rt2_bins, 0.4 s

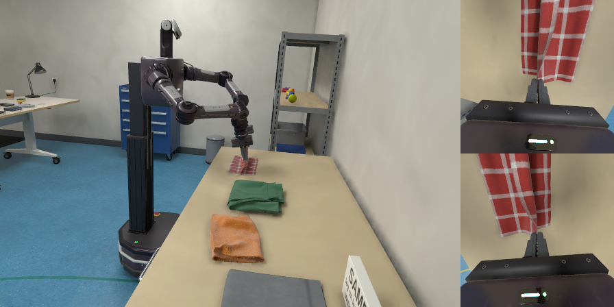R 567 -199 890, 23 0 -97, 97 1 23, 2. L 558 83 886, 28 -1 -96, -96 3 -28, 2. Base. Camera 668 -1842 1417, -11 95 -29, 99 13 6

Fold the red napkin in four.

0 151 129 102 128 166 125 248 150 128 104 130 164 131 247 128 128 128
